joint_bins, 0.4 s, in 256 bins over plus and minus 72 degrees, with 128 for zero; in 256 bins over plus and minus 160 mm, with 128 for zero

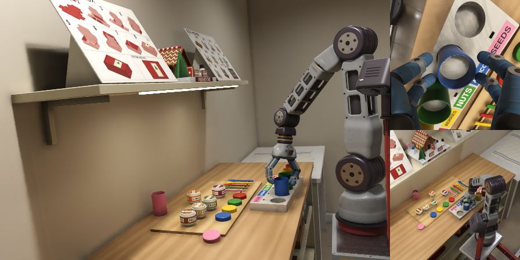R joints 29 -5 142 18 43 -68, 590 -96 83, 12 17 -98, 89 42 18, 64, tips 18 -40 146, 18 41 147, -18 40 146, -18 -40 146. Torso joints 329. Base. Camera 376 1289 467, 37 -92 -11, -93 -37 -9

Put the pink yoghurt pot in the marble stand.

124 122 119 124 141 140 130 128 128 128 128 128 128 128 128 128 128 128 128 128 128 128 128
